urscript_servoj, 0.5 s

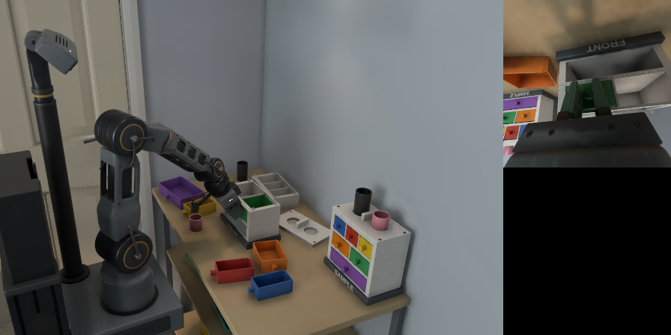R joints -19 -2 132 -22 25 38, 436 98 111, 47 -1 -89, 2 100 0, 20. Torso joints 371. Base. Camera -142 -1053 870, 44 79 -42, 88 -47 2
servoj([-0.3325, -0.0327, 2.3115, -0.3893, 0.4329, 0.6699])
rq_move(200)
set_torso([0.371])
set_base([0.000, 0.000, 0.0000])

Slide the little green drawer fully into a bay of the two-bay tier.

servoj([-0.3613, -0.1143, 2.3807, -0.4054, 0.4512, 0.7073])
set_base([0.000, 0.000, -0.0002])
